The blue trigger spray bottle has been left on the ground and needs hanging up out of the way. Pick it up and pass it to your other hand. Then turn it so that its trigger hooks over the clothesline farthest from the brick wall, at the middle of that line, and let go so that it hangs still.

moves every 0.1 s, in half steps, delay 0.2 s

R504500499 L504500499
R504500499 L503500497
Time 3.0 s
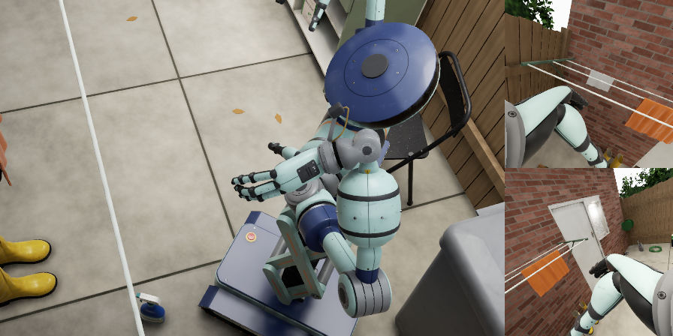C559 R548751514436556447434496575096t515488623i521606624m504606625r487607622e618765588 L524745400435561545560504580096t515512623i521394624m504394625r487393622e586782347

R503504497e485516507 L503504497e487492506
R503512497e485522507 L504512499e487500506
R503518497e485532507 L504520499e487506506
R504524499e485536507 L503524497e487512506
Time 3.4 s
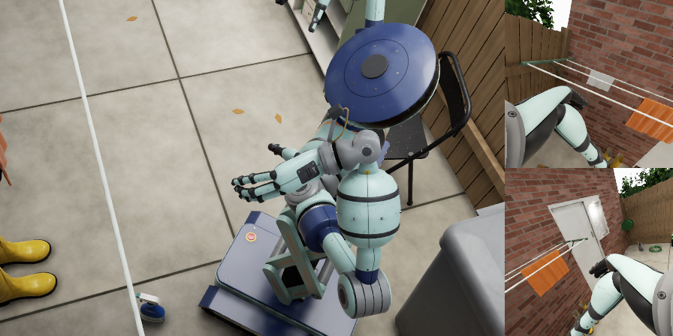C559 R548752514437556447434496575096t515488623i521606624m504606625r487607622e618766588 L524747400435561545560504580096t515512623i521394624m504394625r487393622e586783347

R504532499e485544507 L503532497e487520506
R504536499e487548506 L504536499e487524506
R503544497e488554508 L504544499e489530504
R503548497e487554511 L502548499e488532502
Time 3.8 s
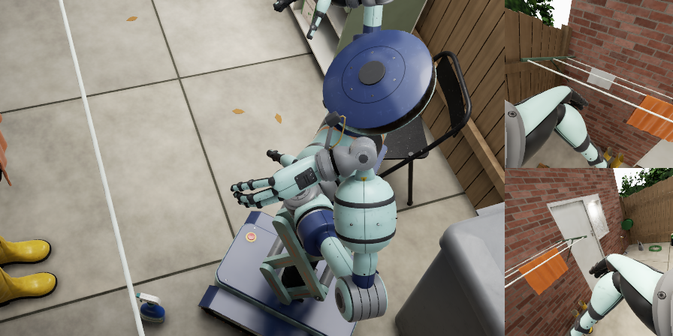C559 R548760515437556447434496575096t515488623i521606624m504606625r487607622e618773589 L524754400435561545560504580096t515512623i521394624m504394625r487393622e586790347

R504546499e487552511 L502546499e486530502
R504538499e488548508 L503538497e487526504
R503534497e487548506 L503536497e489524506
R503538497e485550507 L504540499e489528506
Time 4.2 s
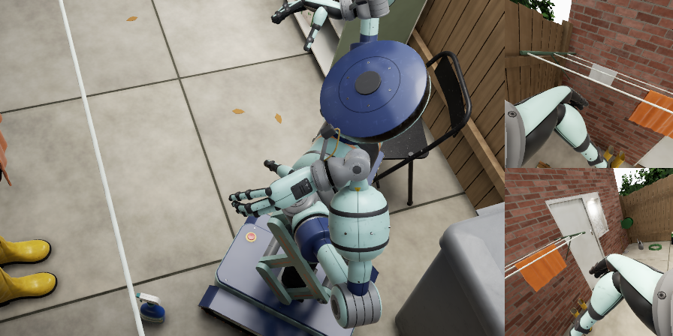C559 R548770515436556447434496575096t515488623i521606624m504606625r487607622e618783589 L523764400435561545560504580096t515512623i521394624m504394625r487393622e586800346

R504542499e485552507 L504542499e489528506
R504542499e488552508 L504540499e489528506
R504538499e487550506 L504538499e489526506
R503536497e487548506 L504538499e489526506
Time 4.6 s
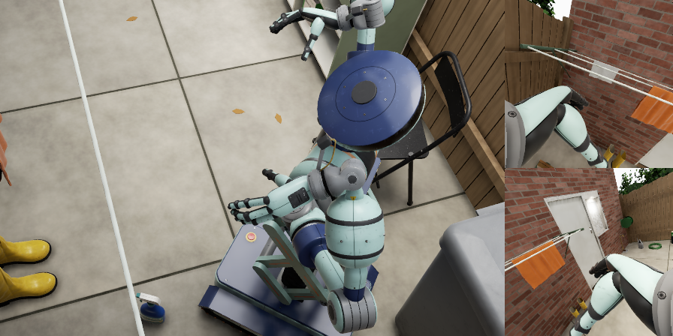C559 R548780514437556447434496575096t515488623i521606624m504606625r487607622e618792589 L524775400435561545560504580096t515512623i521394624m504394625r487393622e586809346

R503538497e487548506 L503538497e489526506
R503540497e488550508 L503540497e489528504
R504538499e488550508 L503538497e487526504
R502538499e487550506 L502538499e487526506
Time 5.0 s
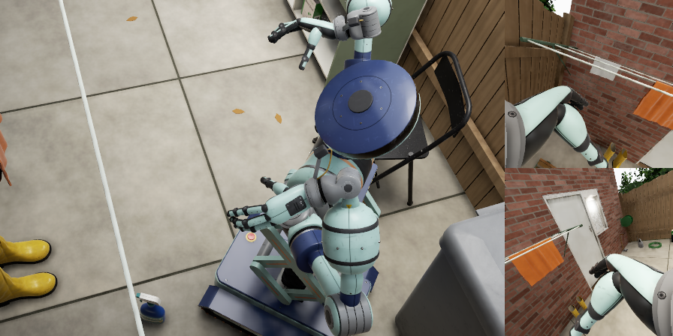C559 R548788514437556447434496575096t515488623i521606624m504606625r487607622e618801589 L524782400435561545560504580096t515512623i521394624m504394625r487393622e586818346

R502540499e487552506 L502540499e489528506
R504540499e487550506 L504540499e489528506
R503538497e487550506 L504540499e489528506
R503540497e487550506 L503542497e489530506
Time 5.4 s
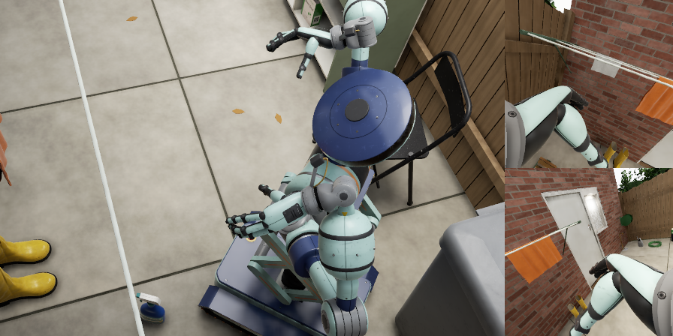C559 R548797515437556447434496575096t515488623i521606624m504606625r487607622e618810589 L524791400435561545560504580096t515512623i521394624m504394625r487393622e586827346

R504544499e488552508 L503544497e489532504
R504542499e488550508 L502540499e489528504
R502538499e487548506 L502538499e489526506
R501540497e487548506 L504540499e489528506
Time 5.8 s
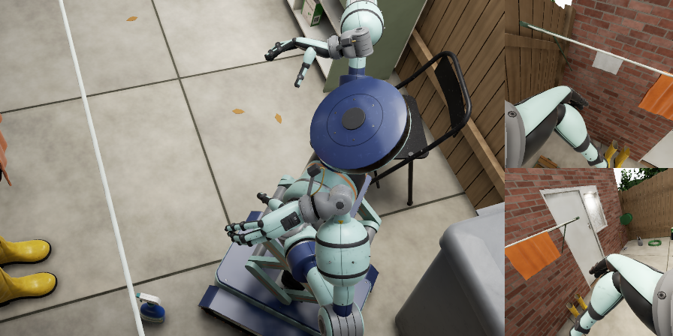C559 R548807514436556447434496575096t515488623i521606624m504606625r487607622e618819589 L524802400435561545560504580096t515512623i521394624m504394625r487393622e586836346

R503538497e487548506 L503538497e491528505
R504538499e490548508 L503540497e489528504
R504538499e490548508 L504538499e489526504
R504536499e487548506 L502536499e489526506
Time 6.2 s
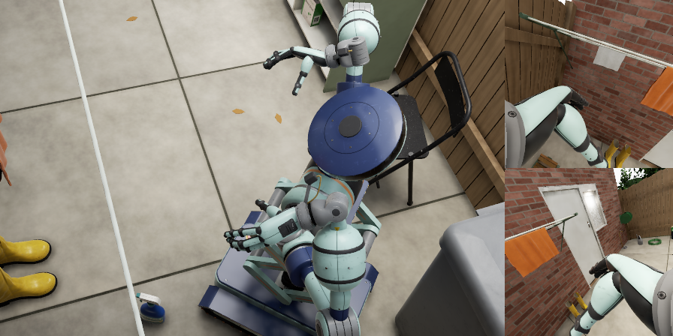C559 R548815514437556447434496575096t515488623i521606624m504606625r487607622e618828589 L524809400435561545560504580096t515512623i521394624m504394625r487393622e586845346

R504540499e487550506 L502540499e491528505
R501542497e490550508 L504542499e490530503
R501540497e489548506 L504540499e489528504
R504536499e489548506 L501536497e489526506
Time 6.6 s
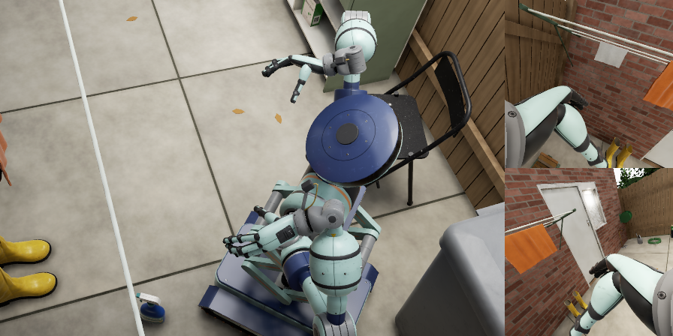C559 R548825514437556447434496575096t515488623i521606624m504606625r487607622e618837589 L524819400435561545560504580096t515512623i521394624m504394625r487393622e586854346

R504538499e489548506 L501538497e491528505
R504538499e489548506 L504538499e491528505
R501540497e487548506 L504540499e491530505
R501542497e487550506 L502542499e489530504
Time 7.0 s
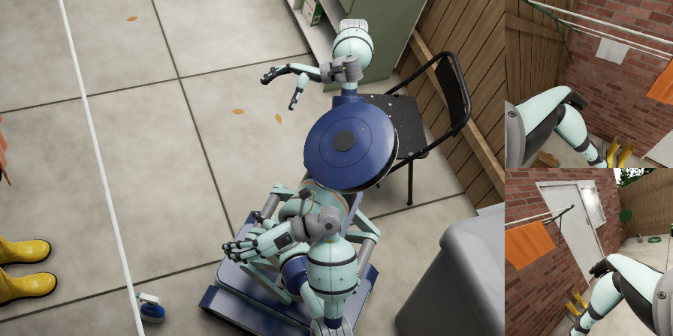C559 R548833514437556447434496575096t515488623i521606624m504606625r487607622e618846589 L524827400435561545560504580096t515512623i521394624m504394625r487393622e586863346

R502540499e490550508 L502542499e489530504
R504538499e489548506 L501538497e491528505
R504532499e489546504 L503532497e492526507
R504526499e488542502 L504526499e492520509
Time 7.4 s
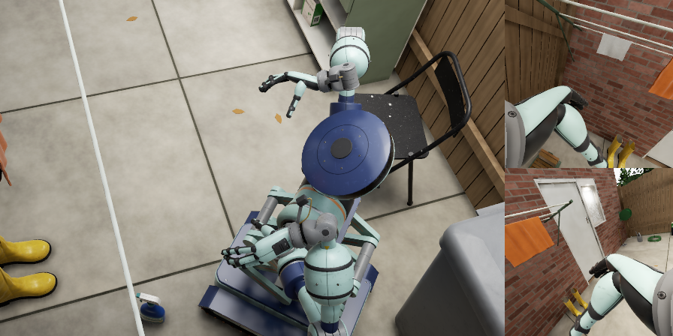C559 R548842514437556447434496575096t515488623i521606624m504606625r487607622e618855589 L524836400435561545560504580096t515512623i521394624m504394625r487393622e586872346

R502520499e489534504 L502520499e492512507
R502512499e489522506 L502512499e491502505
hold
R503502497
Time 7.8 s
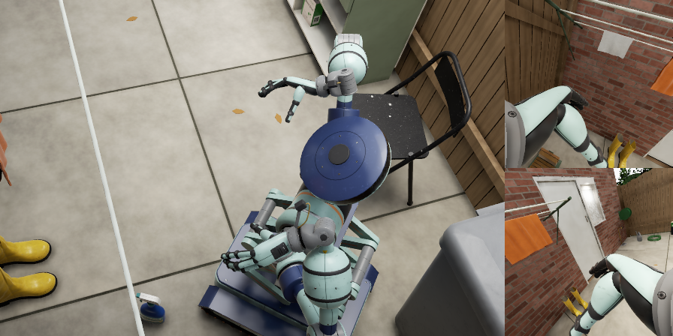C559 R548846515437556447434496575096t515488623i521606624m504606625r487607622e617861588 L524840400435561545560504580096t515512623i521394624m504394625r487393622e586877347

hold
hold
hold
hold
Li501500500r500505501
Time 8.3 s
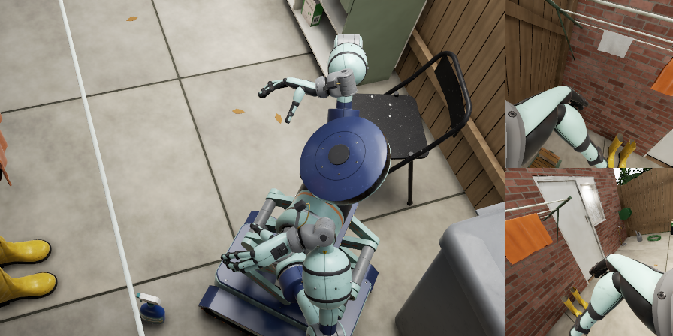C559 R548847514437556447434496575096t515488623i521606624m504606625r487607622e617861589 L524841400435561545560504580096t515512623i521394624m504394625r487393622e586877347

Lm501500500r500528499
Li502500500m502500500r501560478
Lr502558452
Lr505533448
Lr502508471
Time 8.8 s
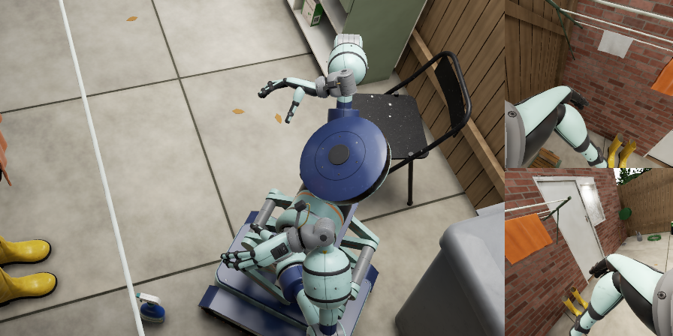C559 R548847514437556447434496575096t515488623i521606624m504606625r487607622e617861589 L524841400435561545560504580096t515512623i523395624m506394625r488453599e586877347

Lr500501491
Lr500500496
Ri500501500
Rt500495498i500507497m500503498r500501499
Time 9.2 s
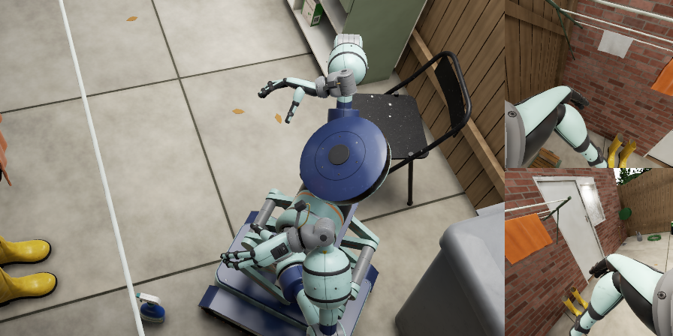C559 R548847514437556447434496575096t515488623i521606624m504606625r487607622e617861589 L524841400435561545560504580096t515512623i523394624m506394625r490461569e586877347

Rt499487494i500516492m500511494r500507496
Rt498481488i500519488m500515490r500512493
Rt499481487i500518487m500520486r500519487
Rt500488489i500512489m500514489r500514490
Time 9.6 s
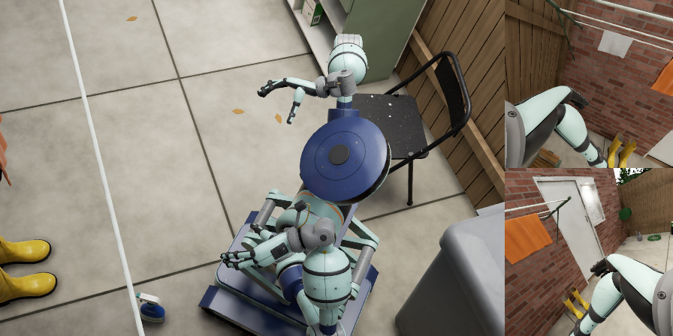C559 R548847514437556447434496575096t514472615i521621616m504619618r487616616e617861589 L524841400435561545560504580096t515512623i523394624m506394625r490460566e586877347

Ri500506493r500508493
Rm500503497r500506495
hold
R497500499498498501500t501500499 L497502499498502501500t500497501i500506501m500503500
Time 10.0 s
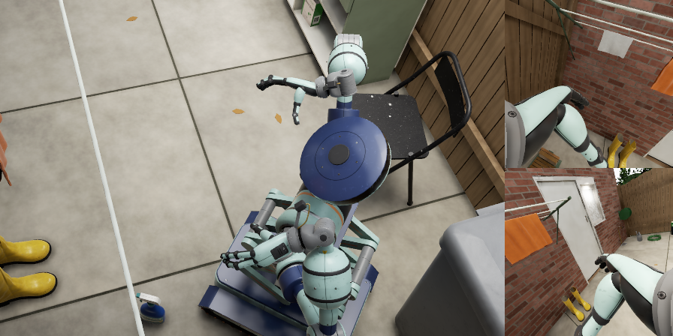C559 R548847514437556447434496575096t514464607i521629607m504630608r487629606e617861589 L524841400435561545560504580096t515512623i523394624m506394625r490460566e586877347

R487506498496494499500 L484506503495508497500t500494501i500509501m500506500
R476514497493490498500 L469510508490516495500t500491501i501508501m500509500
R465520497489488497500 L458514512485522492500i501505500m500510500
R457524497484484497500 L449518512482526491500t500495500i500505500m500505500
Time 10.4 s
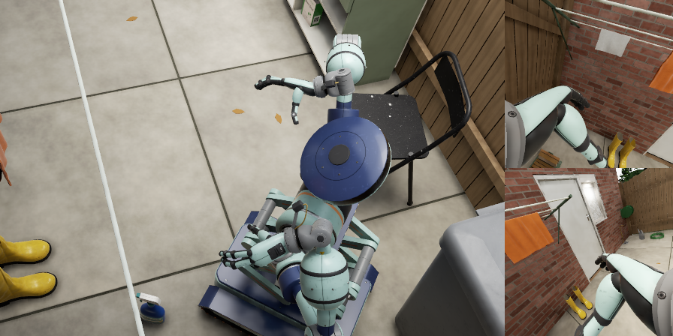C559 R545848514439555442431499572096t515464606i521630607m504631608r487631605e615863590 L520842401439564546565506576090t515506624i523403625m506400625r490460566e583877346

R449530500482482497500 L444522514480528492500t500495500m500505500
R444534501481482500500 L439526513480530492500t500490501i500503500m500504500r500500499
R440538503479482500500 L440530515480530492500t500499500i500501500m500501500r500499500
R435542502477482501500 L439534513481532494500t499500500m500501500
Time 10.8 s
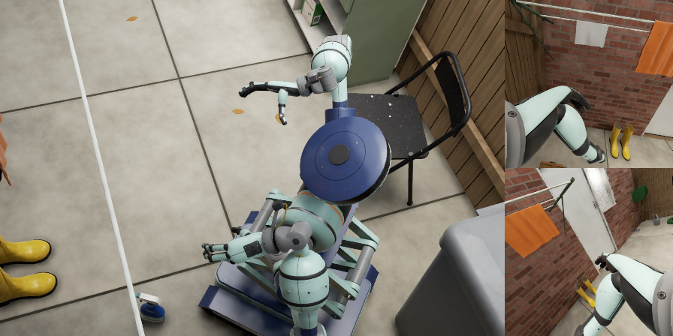C559 R534854514448548429422508562096t515464606i521630607m504631608r487631605e609871596 L508847404454575547579511560076t515498625i524408625m506408625r490460566e571878345

R434546505477484501500e467564528 L439536513482532495500t500502500
R435548508478486503500e472562524 L439538513482532495500
R438548510478488505500 L442542515482532495500r500501500
R440552511478490505500 L442546515482532497500
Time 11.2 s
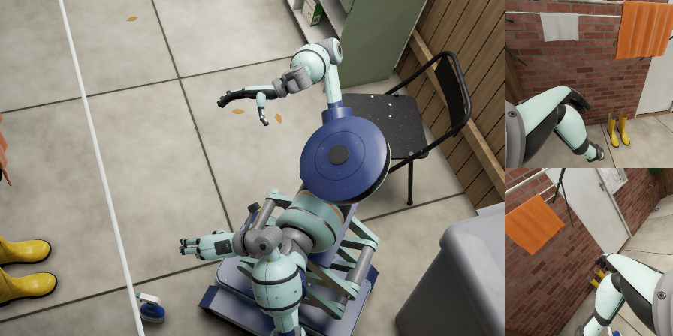C559 R520864514457534416415517550096t515464606i521630607m504631608r487631605e603883601 L495855407469584545592514537075t515498625i524408625m506408625r490459566e559881344

R441556513478492505500 L439552513483534499500
R444556514481494506500 L441554513485534499500
R446556514481496506500 L441558513485534501500
R448558515481498506500 L441564513484534503500
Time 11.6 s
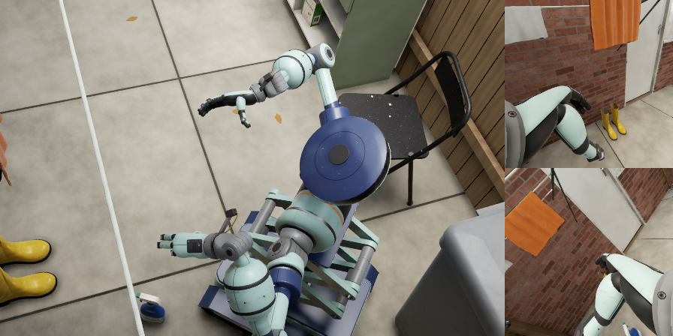C559 R507876517462520409411521541096t515464606i521630607m504631608r487631605e599896605 L482867410482590540598515511075t515498625i524408625m506408625r490460566e547887343

R450562514483498507500e478556505 L441570513484534503500
R452564515483500507500 L443576512486534502500
R457564516485502507500 L445578512487534504500
R458568514485502507500 L447586511487534506500
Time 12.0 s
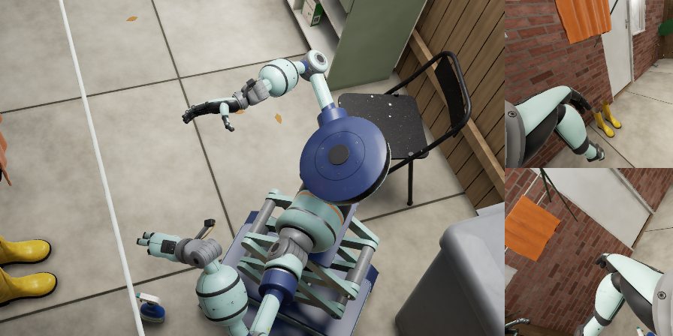C559 R495889520463506407410521537096t515464606i521630607m504631608r487631605e595907606 L468882413490594532597516483075t515498625i524408625m506408625r490460566e536897344

R460568513485502507500 L451592510487534506500
R463570514488504508500 L454596509487534506500
R466572513490506508500 L459596509488532508500
R469572514490506508500 L463598510490530509500
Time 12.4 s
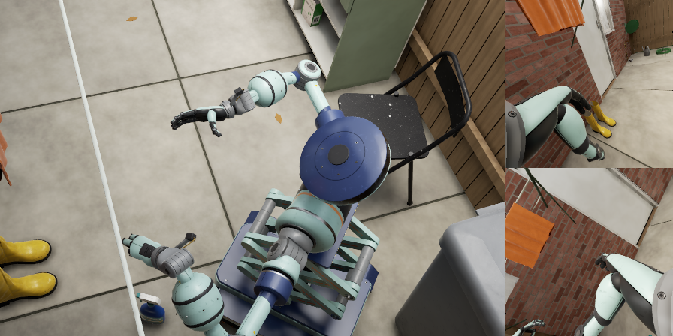C559 R485904524462495408409520537096t515464606i521630607m504631608r487631605e591923606 L456901416493597525588517457075t515498625i524408625m506408625r490460566e526911346

R471572514489506506500e487550487 L469602508490530509500e486548509
R473576513489506506500e488578477 L473606507490530509500
R478574511492506507500e491602467 L478604509491528511500
R480580511494508506500e495606459 L480604511491528511500
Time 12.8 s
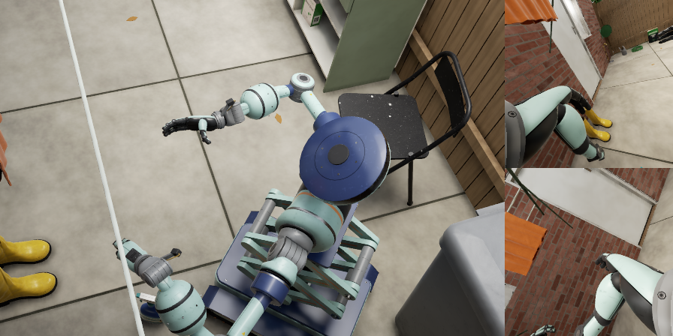C559 R478919527458486410410518539096t515464606i521630607m504631608r487631605e590939602 L447923418492598519575519437075t515498625i524408625m506408625r490460566e521926349

R482576510494508508500e498594456 L482606510491526511500
R484578509494508506500e502588453 L486608509492524513500
R486578509494508506500e504578453 L490606509494524513500
R490580508496508506500e504568454 L495606510494524513500
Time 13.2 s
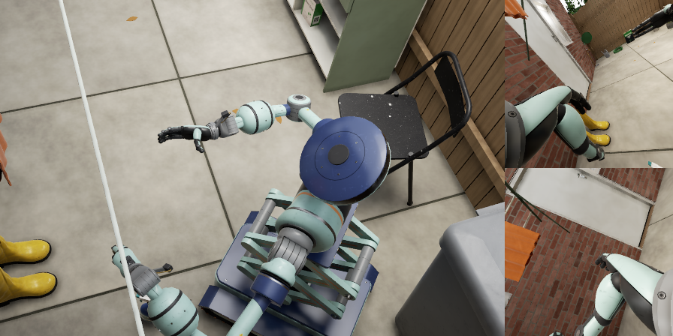C559 R473939530454480414411515543096t515464606i521630607m504631608r487631605e591961593 L441949421485598514558520421075t515498625i524408625m506408625r490460566e522938351

R492580507496508506500e505558456 L497606511492524513500
R496580506496510506500 L501608510492522513500
R497580503498510507500 L507604508494522515500
R501580502498508507500 L511608509494522515500
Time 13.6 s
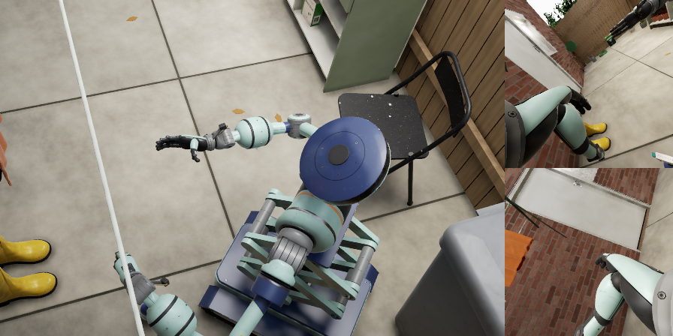C559 R471955532450476417413513548096t515464606i521630607m504631608r487631605e595976583 L439969424479597512543520412075t515498625i524408625m506408625r490460566e525950354

R504580501497508505500 L516608510494520515500
R508580499499508504500 L520606508492520515500
R510580497499508504500 L524604509492520515500
R511580496499508504500e500520473 L528602508492520515500
